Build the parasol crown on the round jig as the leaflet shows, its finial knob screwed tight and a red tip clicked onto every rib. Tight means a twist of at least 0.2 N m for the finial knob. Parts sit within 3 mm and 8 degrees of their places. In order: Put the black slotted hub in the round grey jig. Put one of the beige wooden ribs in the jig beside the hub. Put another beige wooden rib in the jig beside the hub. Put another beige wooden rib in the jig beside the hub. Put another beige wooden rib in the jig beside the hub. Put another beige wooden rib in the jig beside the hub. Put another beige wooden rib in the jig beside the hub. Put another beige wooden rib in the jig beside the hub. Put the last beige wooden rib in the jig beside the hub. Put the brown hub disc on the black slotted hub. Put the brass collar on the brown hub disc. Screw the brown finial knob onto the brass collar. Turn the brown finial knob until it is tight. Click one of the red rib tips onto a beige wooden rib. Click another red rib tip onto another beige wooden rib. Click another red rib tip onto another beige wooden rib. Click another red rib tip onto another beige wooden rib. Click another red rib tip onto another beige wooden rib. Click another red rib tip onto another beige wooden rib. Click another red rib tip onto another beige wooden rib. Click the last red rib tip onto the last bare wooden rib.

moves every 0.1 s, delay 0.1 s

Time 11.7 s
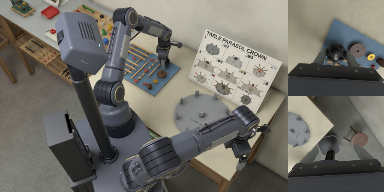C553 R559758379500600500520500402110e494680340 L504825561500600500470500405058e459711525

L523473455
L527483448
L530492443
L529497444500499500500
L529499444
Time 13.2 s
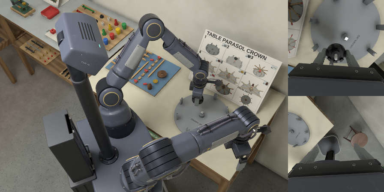C553 R560759379500600500520500402110e494680340 L545818479500600500471500404058e493703491

L508516483e517511492
L502511495
hold
L499499500
hold
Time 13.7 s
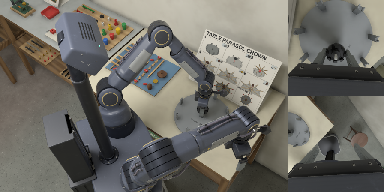C553 R560759379500600500520500402110e494680340 L548823473500600500472500404058e497706489

hold
hold
L499500501
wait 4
L499500500
L498502500
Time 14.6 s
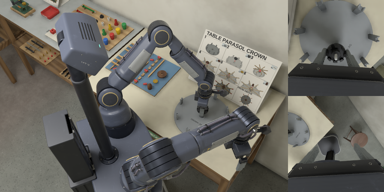C553 R560759379500600500520500402110e494680340 L548823473500600500471500404058e497706489

L498503500
L499504500
L499505500
L499505500
L499505500
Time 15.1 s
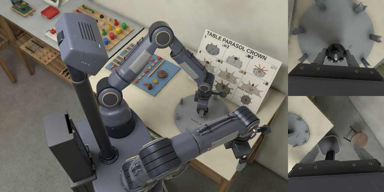C553 R560759379500600500520500402110e494680340 L548826473500600500471500404058e499708489

L499504500
L499505500
L499503500
L499501500
hold
